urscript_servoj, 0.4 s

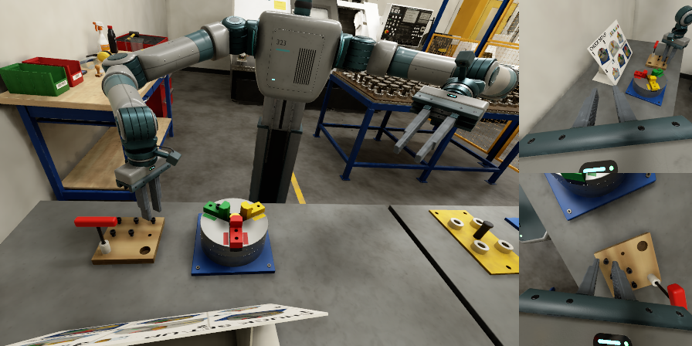R joints 68 45 -75 84 -105 88 -34, 665 -337 65, 0 0 -100, 95 -31 0, 28. L joints 87 69 -80 119 -97 40 10, 658 246 353, 61 -57 -54, -68 -73 -1, 32. Torso joints 823. Base. Camera 1147 -49 567, -83 -2 -56, -10 99 12
servoj([1.1924, 0.7829, -1.3077, 1.4742, -1.8343, 1.5323, -0.5995]) # right
rq_move(200) # right
servoj([1.5188, 1.2031, -1.3983, 2.0710, -1.6848, 0.6979, 0.1759]) # left
rq_move(190) # left
set_torso([0.823])
set_base([0.000, 0.000, 0.0000])

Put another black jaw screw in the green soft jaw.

servoj([1.1797, 0.7744, -1.3118, 1.4585, -1.8441, 1.5162, -0.6049]) # right
set_base([0.000, 0.000, 0.0003])
